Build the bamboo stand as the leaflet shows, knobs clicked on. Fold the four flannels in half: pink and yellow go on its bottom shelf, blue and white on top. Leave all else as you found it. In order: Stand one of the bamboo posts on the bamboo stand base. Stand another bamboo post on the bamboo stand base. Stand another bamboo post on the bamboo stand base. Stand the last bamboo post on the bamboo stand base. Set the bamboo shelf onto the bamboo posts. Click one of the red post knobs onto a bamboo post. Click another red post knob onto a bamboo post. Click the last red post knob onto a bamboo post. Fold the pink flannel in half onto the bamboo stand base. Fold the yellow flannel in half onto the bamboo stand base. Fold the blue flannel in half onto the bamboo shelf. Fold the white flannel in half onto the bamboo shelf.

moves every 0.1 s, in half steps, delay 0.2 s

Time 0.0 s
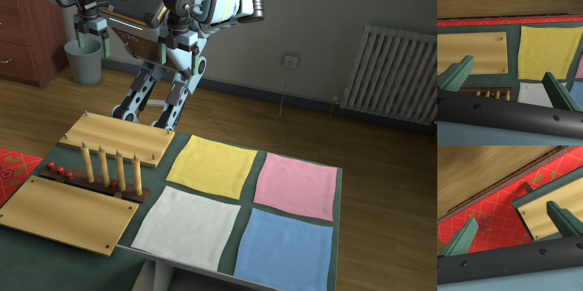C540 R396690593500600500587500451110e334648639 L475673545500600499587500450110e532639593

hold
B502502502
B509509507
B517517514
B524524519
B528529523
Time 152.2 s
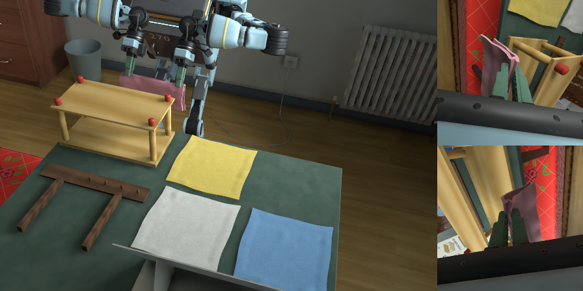C540 R425709585484577438519564575008e357659627 L472709571484578439481437425008e557667591

R478508487472500508500 L478508487472500506500
R478506487472500508500 L478506487472500506500
R478506489472500508500 L478506487472502508500
R478508489472500506500 L480506490470502508500
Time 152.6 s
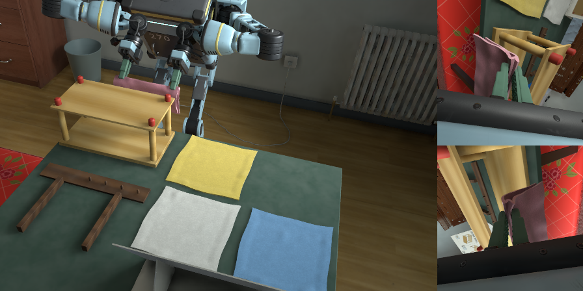C540 R420711582480561424515579560008e355661627 L468710568481563424485422439008e552671589

R480506490472500508500 L482506490470500508500e472518488
R484506490472500508500 L482506490472500508500e469516490
R486506491472500508500e508510491 L486508491472500508500
R487508493472500508500e513512488 L488508491472500506500
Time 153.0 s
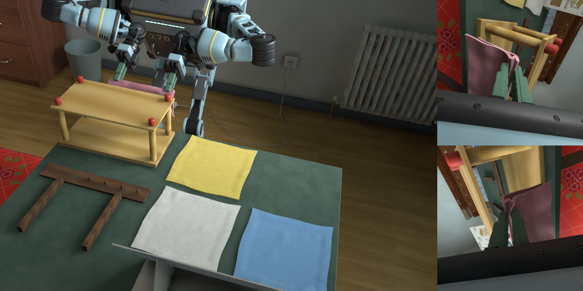C540 R416712580477543413511590542008e355664626 L463712566478544413490410458008e546675586

R489508494472500508500e513514486 L487506493472500506500
R489508496472500508500 L489508494472500508500
R487506495472500508500 L489506494472500508500
R489504494472500508500 L489504494472500508500
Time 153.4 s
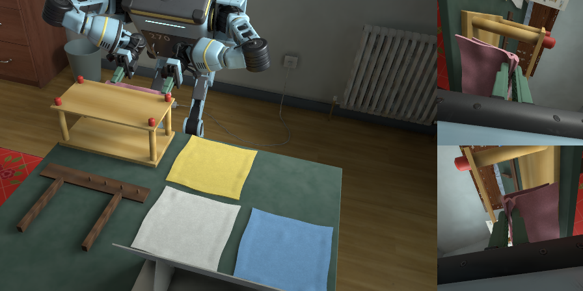C540 R413714578476522406505597522008e358668624 L461714564476523406494403477008e541680584

R489508496472500508500 L489506496472500508500
R491508496472500506500 L489508496472500508500
R491508494472500506500e476582505 L487506495472500506500
R489508496472500508500e445632527 L489506496472500506500e484542501
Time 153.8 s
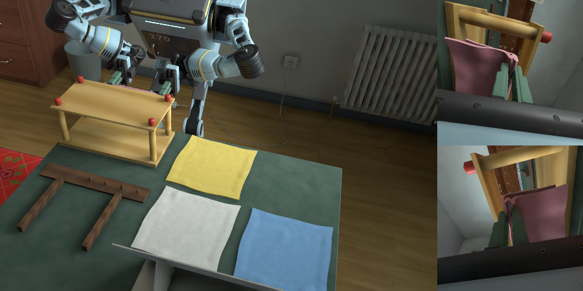C540 R411716577475501403500600501008e361672621 L458715563475502403500400498008e535686583

R482510498472502508500e455612531 L486506497472500508500e493556503
R486506499474500509500e479568522 L490506498474500507500e494554507
R492504498478500508500e489544514 L492504500476502505500e498544508
R494504499485500505500e494532511 L494504501483502505500e501534506
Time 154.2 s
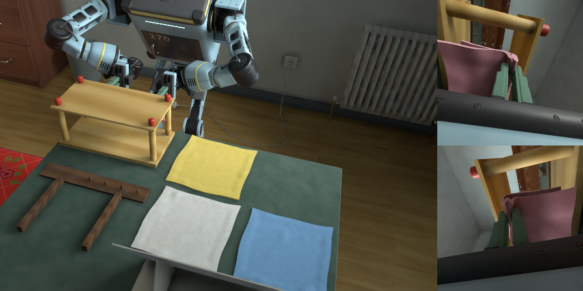C540 R408717576476480405495598480008e352694626 L456716562476481405505402518008e532696584

R496502499489500502500 L496502499491500504500
L498500498496500501500e499512504
L500500500
R500500500
